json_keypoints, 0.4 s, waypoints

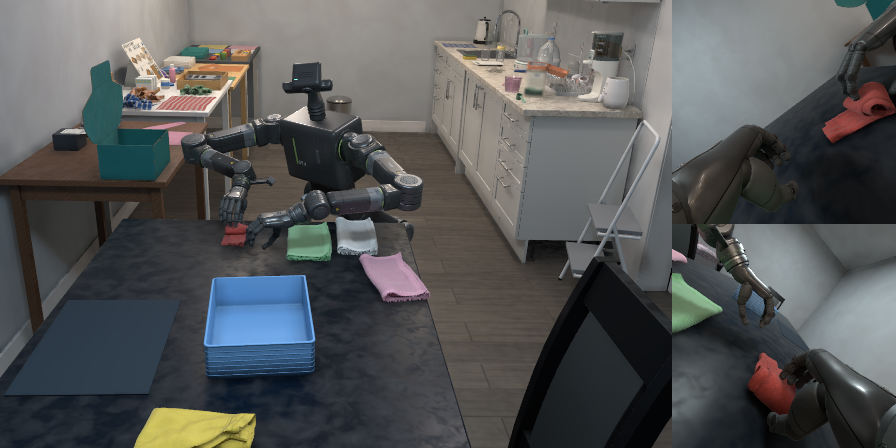R 530 42 791, 39 26 -88, 74 48 47, 49, tips 15 15 124, 21 79 125, 4 79 125, -13 80 122, -28 81 110. L 613 238 807, 34 -30 -89, -66 60 -45, 30, tips 15 -24 124, 21 -69 125, 4 -69 125, -12 -69 122, -28 -71 109. Base. Camera 1905 1647 1632, -71 -60 -37, -65 76 2
{"right": {"points": [482.8, 10.9, 896.3, 504.4, 25.7, 774.2, 555.3, 59.2, 806.9], "thumb": [14.7, 14.6, 124.3], "index": [21.0, 78.7, 125.4], "middle": [3.7, 78.7, 125.4], "ring": [-12.6, 79.8, 121.7], "little": [-27.8, 81.0, 109.7]}, "left": {"points": [572.4, 274.3, 913.8, 596.3, 252.6, 795.6, 629.1, 223.0, 818.1], "thumb": [14.9, -24.2, 124.1], "index": [21.3, -68.7, 125.2], "middle": [4.1, -68.7, 125.5], "ring": [-12.5, -69.2, 121.6], "little": [-27.9, -71.3, 108.9]}, "base": [0.0, 0.0, 0.000]}

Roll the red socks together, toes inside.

{"right": {"points": [493.4, 18.5, 897.8, 511.3, 30.2, 776.0, 556.5, 60.0, 800.0], "thumb": [14.7, 19.9, 124.3], "index": [21.0, 73.7, 125.4], "middle": [3.7, 73.6, 125.5], "ring": [-12.6, 74.9, 121.8], "little": [-27.8, 78.4, 109.7]}, "left": {"points": [572.8, 275.0, 913.4, 596.6, 253.4, 795.1, 629.7, 223.4, 817.9], "thumb": [14.8, -22.8, 125.2], "little": [-27.9, -71.5, 108.9]}, "base": [-0.1, 0.1, 0.000]}
